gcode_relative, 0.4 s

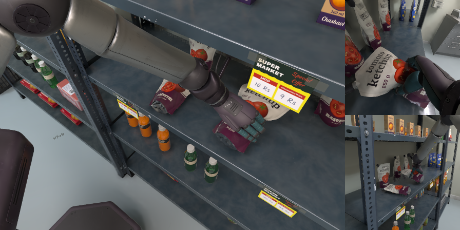R 163 -678 992, 30 -40 -86, -81 -58 -2, 66, tips 13 5 126, 20 86 125, 4 87 125, -12 92 121, -28 106 101. Camera -241 -441 1583, 60 -4 -80, -12 -99 -5

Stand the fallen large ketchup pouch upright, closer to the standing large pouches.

G91 G1 X1.8 Y-14.3 Z21.3 A-12.7 B-8.9 C-4.5 S47.1
M100 (thumb) -0.1 1.3 -0.7
M100 (index) 0.6 -2.0 -0.3
M100 (middle) -0.2 -2.1 -0.3
M100 (ring) 0.1 -2.2 0.0
